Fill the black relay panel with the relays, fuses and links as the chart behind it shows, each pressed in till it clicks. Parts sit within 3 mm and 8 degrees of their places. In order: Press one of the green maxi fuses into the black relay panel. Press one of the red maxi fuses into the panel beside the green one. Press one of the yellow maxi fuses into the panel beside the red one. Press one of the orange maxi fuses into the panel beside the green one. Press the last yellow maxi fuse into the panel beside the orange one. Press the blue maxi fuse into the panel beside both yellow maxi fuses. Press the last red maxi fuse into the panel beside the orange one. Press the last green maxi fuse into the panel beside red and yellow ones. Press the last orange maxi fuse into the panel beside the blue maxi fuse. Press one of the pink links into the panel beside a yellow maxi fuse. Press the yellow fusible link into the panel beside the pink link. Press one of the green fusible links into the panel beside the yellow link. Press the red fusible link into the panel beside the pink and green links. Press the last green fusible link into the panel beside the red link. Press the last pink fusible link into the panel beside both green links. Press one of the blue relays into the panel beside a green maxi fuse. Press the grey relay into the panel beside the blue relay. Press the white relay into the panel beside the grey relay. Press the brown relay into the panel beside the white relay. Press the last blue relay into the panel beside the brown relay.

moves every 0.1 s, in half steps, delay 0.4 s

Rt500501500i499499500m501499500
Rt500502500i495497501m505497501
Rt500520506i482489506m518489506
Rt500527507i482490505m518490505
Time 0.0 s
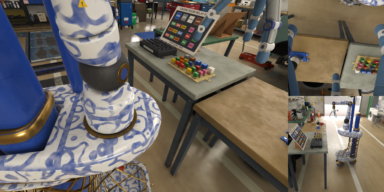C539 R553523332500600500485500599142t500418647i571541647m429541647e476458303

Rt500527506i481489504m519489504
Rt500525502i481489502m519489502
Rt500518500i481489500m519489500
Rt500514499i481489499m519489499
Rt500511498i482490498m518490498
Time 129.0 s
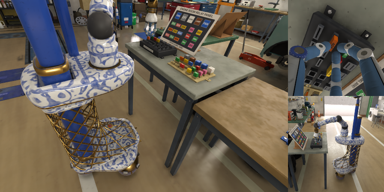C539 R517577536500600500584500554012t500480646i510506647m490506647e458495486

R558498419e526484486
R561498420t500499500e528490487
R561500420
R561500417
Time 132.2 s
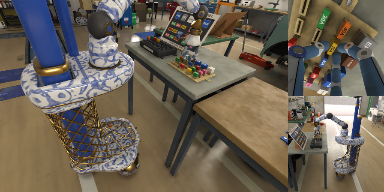C539 R576590459500600500585500553015t500477647i510506647m489506647e503494467

Rt500506500i495497500m506497500
Rm506496499
Ri495497499m505497499
R497500499t500511494i486492490m514492490
Rt500521488i475485479m525485479
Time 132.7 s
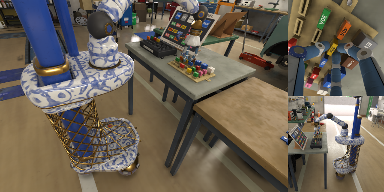C539 R576590459500600500585500553014t500478647i510505647m490506647e503494467

Rt500528482i467481468m533481468
R500498500i468482469
R500488500
R500476500e494494501
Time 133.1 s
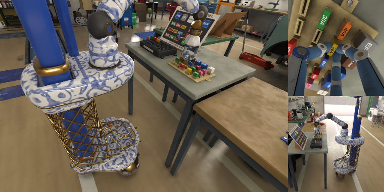C539 R576590459500600500585500553006t500482647i506504647m494504648e503494467

R500460500t500526484e488488500
R499446503e485480495
R490434514e475472494
R477428531e461468498
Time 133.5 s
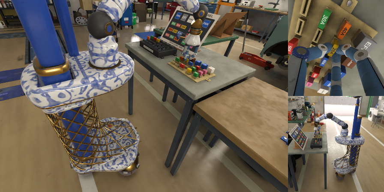C539 R576589459500600500585500553002t500484646i505503646m495503646e502493467

R459444552e450472507
R445466570e442478517
R438486581e441486523
R435494585e443492522
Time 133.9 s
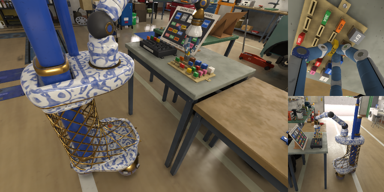C539 R574576461500600500585500553002t500484645i505503646m495503646e498489466

R436500583e446496522
R436500583501498502500e447498521
R436500583
R436500583
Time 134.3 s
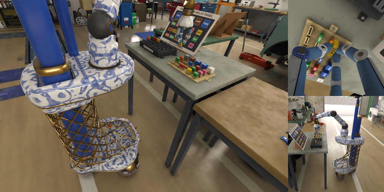C539 R564569474501600500585500553002t500484645i505503646m495503646e486484469

R437500584
R437500584e455510519
R435500585e456514520
R436500583e461514517
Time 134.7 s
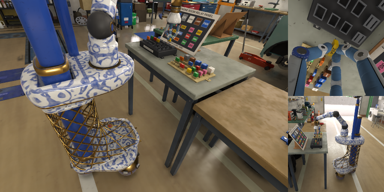C539 R548569495500600500584500554002t500484645i505503646m495503646e474483474

R442504577e468516517
R448510571e474520519
R459520554
R470530538
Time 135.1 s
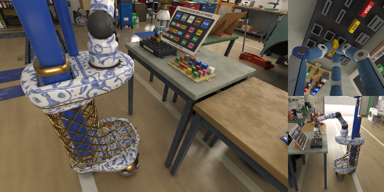C539 R533569513500600500584500554002t500484645i505503646m495503646e465485478

R485530521
R497526507
R501514497
R501504497
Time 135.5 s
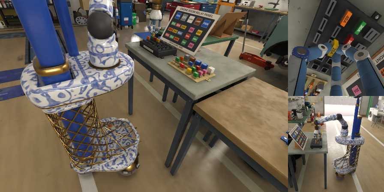C539 R523572527500600500584500554002t500484645i505503646m495503646e459489482

hold
hold
hold
hold
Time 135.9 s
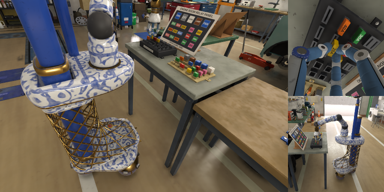C539 R521577528500600500584500554002t500484645i505503646m495503646e458491483

R498506501
R498510501
R500514500
R500516500
R500518500
R500522500
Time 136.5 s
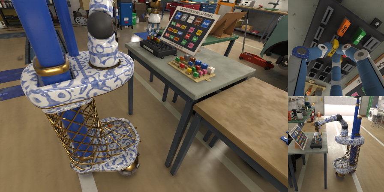C539 R521578528500600500584500554002t500484645i505503646m495503646e458491483

R500524500
R500526500
hold
hold
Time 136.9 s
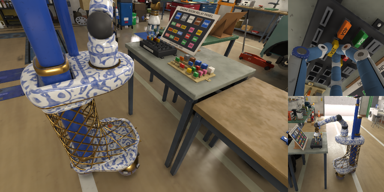C539 R521581529500600500584500554002t500484645i505503646m495503646e459493484

R500508500
R500500500
R500498500
hold
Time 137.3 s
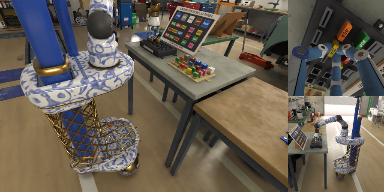C539 R521582529500600501584500554002t500484645i505503646m495503646e459493485

hold
R501498502t500521489i474485478m526484478
R503496501t500515492i480488485m520488485
Rt500511495i485491490m515491490
Rt500509496i489493492m512493492
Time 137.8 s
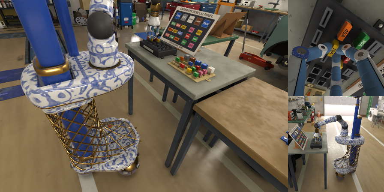C539 R521582529500600500584500554002t500484645i505503646m495503646e459493484

Rt500508497i491495494m509495494
Rt500507498i492496496m508496496
Rt500499500i501501500m499501500
Rt500499500
Rt500498500
Rt500498500i501501500m499500500
hold
Rt500498500m499501500
Ri501501500
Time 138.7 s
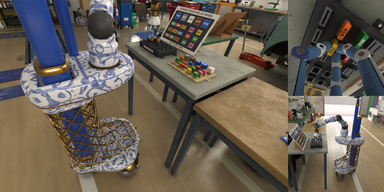C539 R522581529500600500584500554008t500480647i507504647m493504647e459493484

hold
Rm499500500
Ri501500500m499500500
hold
Ri501500500
Rm499501500
R500496500i501501500
R500484500
R502472496e495494496
R514468482
R527470464
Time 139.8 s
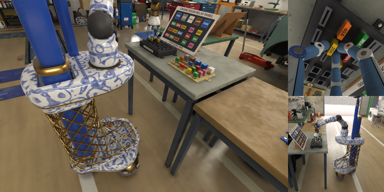C539 R522582529500600500584500554013t500477647i509505647m491505647e459493484

R544478442
R553488427
R559496421e531486485
R559500418
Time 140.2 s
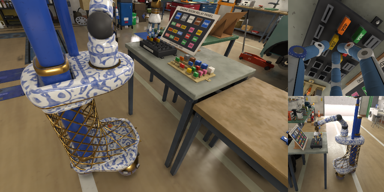C539 R523577527500600500584500554015t500477647i510506647m490506647e459491483

R563500416
R565498415
R563500416e544496484
R561500417e544500487
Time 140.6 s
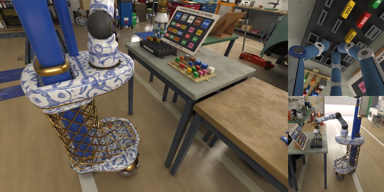C539 R534574513500600501584500554015t500477647i510506647m490506647e465486479

R562500414e549502484
R562498414
R563498416
R563500416
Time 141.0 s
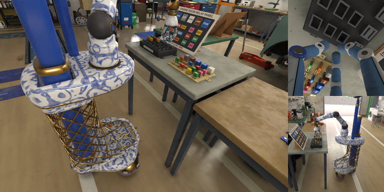C539 R548574494499600501584500554015t500477647i510506647m490506647e474484475

R563502416e557514478
R564504417
R558514423
R549526431
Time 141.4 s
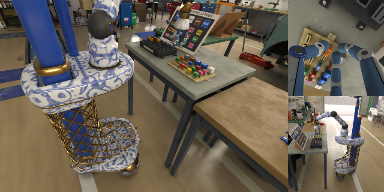C539 R562573476499600500584500554015t500477647i510506647m490506647e486485470

R535540450
R521550473
R509548487e519526507
R502540496
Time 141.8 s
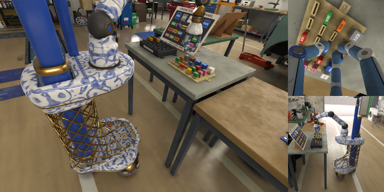C539 R576575458499600500584501554015t500477647i510506647m490506647e499488464

R500530500
R499522498
R500510500
hold
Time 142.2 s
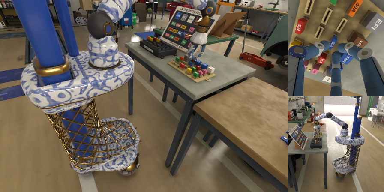C539 R581585451499600500584501554015t500477647i510506647m490506647e507494463

hold
hold
Rt500504500i497498500m503498500
R499500498t500506500i495497500m505497500
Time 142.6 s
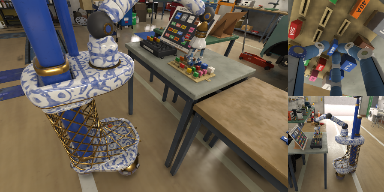C539 R581590450500600500584500554015t500477647i510506647m490506647e508496463

Rt500506500
Ri495497499m505497499
Rt500511495i487492491m513492491
Rt500521488i475485479m525485479
Rt500529481i468481468m532481468
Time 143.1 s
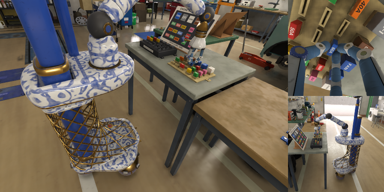C539 R581590451500600500584500554010t500480647i508505647m492505647e508496463

R499498498i469482470
R500488500i468482470m532482469
R500476500
R500460500t500527483
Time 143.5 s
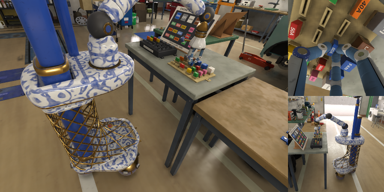C539 R581590450500600500584500554005t500482647i506503647m494503647e508496463

R498446501
R490432514
R477426531e459468507
R459442554e446472520
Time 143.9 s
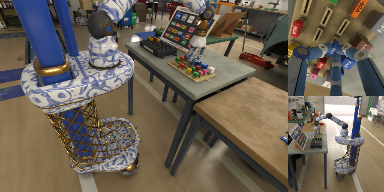C539 R581588450500600500584500554002t500484646i505503646m495503646e507494463

R446468572
R438486581
R437494584
R436498583e442492527
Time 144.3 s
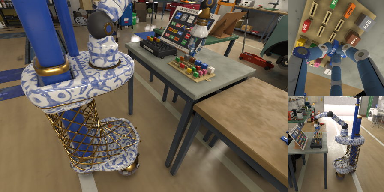C539 R579573454500600500584500554002t500484646i505503646m495503646e501488462

R434502584e442496527
R434502586500500500500e443498522
R436500583e448498519
R438498581e451502519
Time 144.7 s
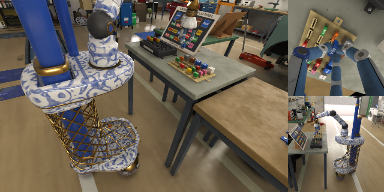C539 R566569470501600500584500554002t500484646i505503646m495503646e488483467

R437500584
R437500584
R436500583
R440504578e462514519
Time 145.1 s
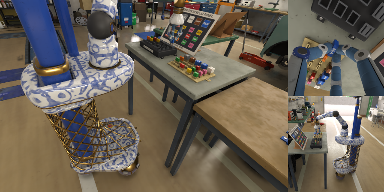C539 R551569489501600500585499553002t500484646i505503646m495503646e475482473

R448510571e468518520
R459520554e477518517
R471528537
R484530520
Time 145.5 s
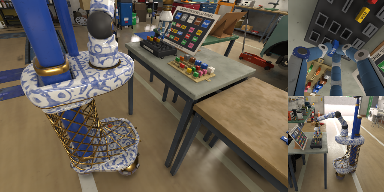C539 R537569507501600500585499553002t500484646i505503646m495503646e465483476

R495528508
R500516500
hold
hold
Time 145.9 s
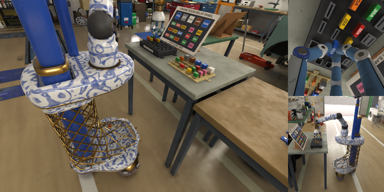C539 R527573519501600500584500554002t500484646i505503646m495503646e460488480

R500504500500502500500
R500510500
R500514500
R499516498501500502500
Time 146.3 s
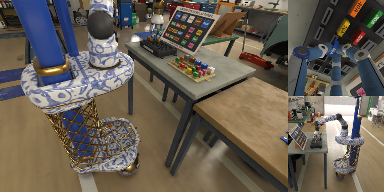C539 R526577520500600500584500554002t500484646i505503646m495503646e460489481

R502518499
R502520499
R500524500
R500526500
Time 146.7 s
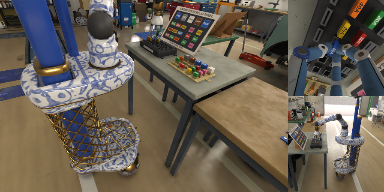C539 R526579520500600500585500553002t500484646i505503646m495503646e460490482

R500522500
R500516500m531481470
R500508500
R500500500i469481470
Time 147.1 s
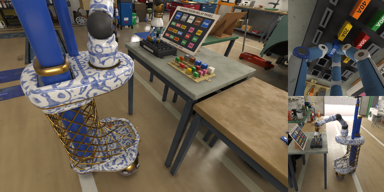C539 R526582520500600501585500553002t500485646i505504646m496504646e461490482

R500498500
hold
hold
R501498502t500522488i474484478m526484478
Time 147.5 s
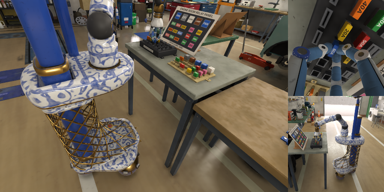C539 R526582520499600501585500553002t500485645i505504646m496504646e461491482

R501496502t500516492i480488485m520488485
R503496501t500512495i485491490m515491490
R503496501t500510496i489493493m512493493
Rt500508496i491494494m509494494
Rt500507497i492495495m508495495
Rt500499500i501500500m499500500
Rt500499500
Rt500499500i501501500m499500500
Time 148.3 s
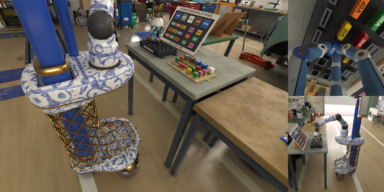C539 R527582520500600500585500553005t500482647i506503647m495503647e462490482

Rt500498500i501501500m499500500
hold
Ri501501500m499501500
Rt500498500
hold
Ri501500500m499500500
Rt500499500m499500500
hold
Ri501501500m499501500
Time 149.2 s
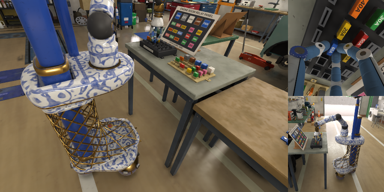C539 R527581520500600501585500553012t500477647i509505647m492505647e462490482

hold
R500498500
R500486500m499501500
R502472496e493494497
R510466478
R520468457m499500500
R532478435
R540490416
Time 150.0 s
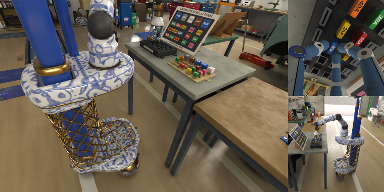C539 R527579520500600501585500553015t500477647i510506647m490506647e461490482

R543498410
R545498403e527484479
R545498403
R545500403497498499500
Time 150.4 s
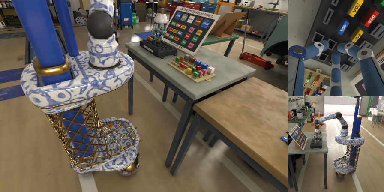C539 R531574511500600501585500553015t500477647i510506647m490506647e462485478

R547500405
R545500403e539492480
R547498405499500498500e539494480
R545500403e544496477
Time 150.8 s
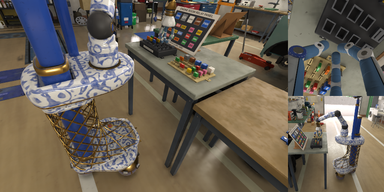C539 R543574488500600501585500553016t500477647i510506647m489506647e469481472

R545500403e546500476
R545504406e551504475
R544514411e553508479
R538526422e553514483
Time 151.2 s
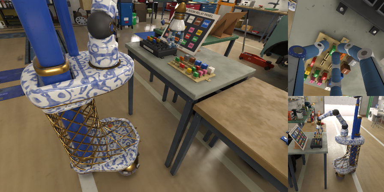C539 R552574470500600500584500554016t500477647i510506647m489506647e478478467

R526540444e544520491
R515550467
R506548487
R502540496
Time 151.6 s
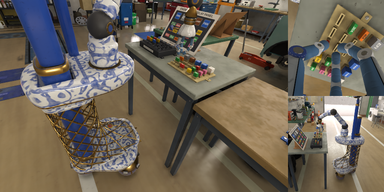C539 R562575450500600500584500554016t500477647i510506647m489506647e489479462

R499530498
R500522500
R500510500
hold
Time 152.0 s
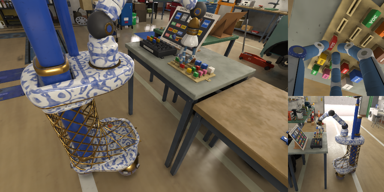C539 R566586441500600500584500554016t500477647i510506647m489506647e498484461

R498500501
hold
hold
hold
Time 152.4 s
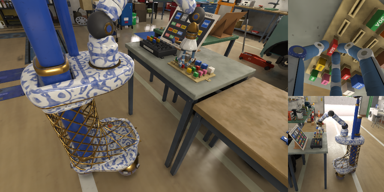C539 R566590441500600500584500554016t500477647i510506647m489506647e500485461

Rt500507499i495497499m506497499
R501500497
Rt500507499
Rt500502499i499499499m502499499
Rt500511494i486492490m514492490
Rt500521488i475485479m525485479
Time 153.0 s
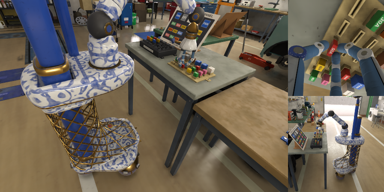C539 R566590441500600500584500554015t500477647i510506647m489506647e500485461

Rt500528483i468481470m532481469
R499498498t500526484i469482472m531482471
R499488498
R500476500
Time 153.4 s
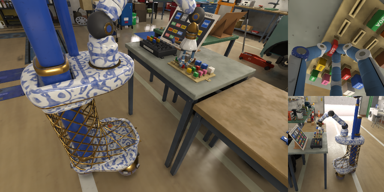C539 R566590441500600500584500554006t500482646i507504646m494504646e500485461

R500460500
R499446503e477482498
R492434514e465476501
R482428532e454470498
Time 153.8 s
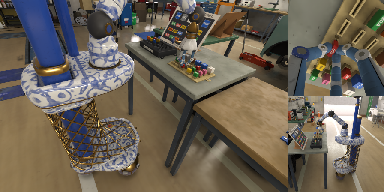C539 R566589441500600500584500554003t500484645i505503645m495503645e499485461

R467442553e444472505
R456466573e440480514
R449484584e439488519
R446494588e443494522
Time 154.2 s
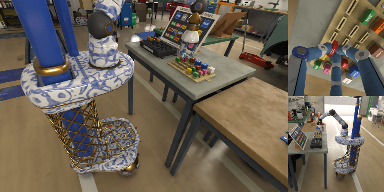C539 R565578442501600500584500554003t500484645i505503645m495503645e494480460

R446500588e446496520
R445500589e450498517
R446500588e452502518
R445500586e455504519
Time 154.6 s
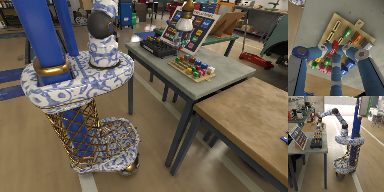C539 R556569456501600500584499554003t500484645i505503645m495503645e481476462

R447500585e457506518
R448500587e460510518
R448500587e462512519
R446500588e464514518
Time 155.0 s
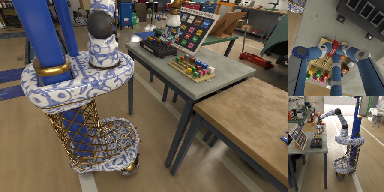C539 R544569476501600499585500553003t500484645i505503645m495503645e469475466

R446500588e467516518
R446500588e469518519
R448500587e471522521
R447502585e475524520
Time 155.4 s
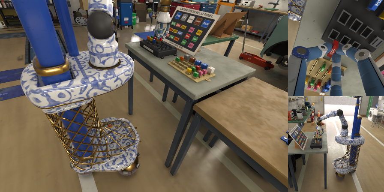C539 R532569495501600500585500553003t500484645i505503645m495503645e460477471

R449506581e479526523
R456510573
R468520558
R477530538
